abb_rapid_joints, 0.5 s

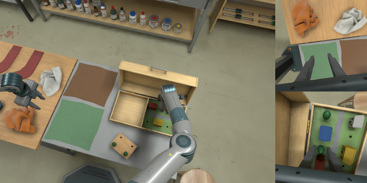R joints 75 40 -101 62 -91 67 -66, 709 -396 67, 0 -1 -100, -100 0 0, 41. L joints 91 56 -98 125 -94 83 -20, 494 275 254, 0 0 -100, 100 1 0, 49. Torso joints 840. Base. Camera 268 -339 1265, 39 10 -92, 25 -97 0
T_ROB_R: MoveAbsJ [75.4,39.6,-100.8,61.8,-91.1,67.1,-66.3], vmax, fine, tool0;
T_ROB_R: g_MoveTo 40.7;
T_ROB_L: MoveAbsJ [90.9,55.9,-98.1,124.7,-94.2,83.4,-20.3], vmax, fine, tool0;
T_ROB_L: g_MoveTo 48.7;
Set_torso [839.9];
Set_base [0.0,0.0,0.0];

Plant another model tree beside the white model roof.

T_ROB_R: MoveAbsJ [81.0,47.9,-101.4,84.0,-94.6,71.5,-52.4], vmax, fine, tool0;
Set_base [-0.1,0.0,0.0];
